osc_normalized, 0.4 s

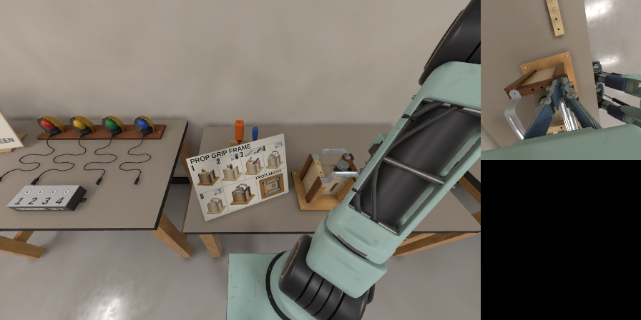R 373 -341 952, 0 0 -100, -100 -1 0, 8. Base. Head 0 50. Camera -3 135 1501, 64 0 -77, 0 -100 0

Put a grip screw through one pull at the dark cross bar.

[0.000, 0.000, 0.000, 0.000, 0.000, 0.000, 0.68, 0.000, 0.000, 0.000, 0.000, 0.000]
